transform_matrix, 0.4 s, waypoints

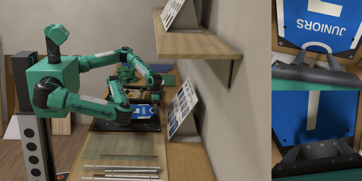R 371 132 74, -1 0 -100, 3 -100 0, 110. L 641 142 79, 1 -2 -100, -3 100 -2, 64. Base. Camera 581 -1443 831, -4 93 -36, 100 4 -1
right matrix: 0.999 0.030 -0.012 0.371 0.030 -1.000 -0.005 0.132 -0.012 0.004 -1.000 0.074; gripper: 0.110
left matrix: -1.000 -0.029 0.011 0.641 -0.030 0.999 -0.021 0.142 -0.010 -0.022 -1.000 0.079; gripper: 0.064
base: 0.000 0.000 0.000

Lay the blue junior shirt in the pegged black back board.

right matrix: 1.000 0.012 0.002 0.377 0.012 -1.000 -0.007 0.148 0.002 0.007 -1.000 0.049
left matrix: -1.000 -0.012 -0.009 0.634 -0.012 1.000 -0.021 0.151 0.009 -0.021 -1.000 0.052
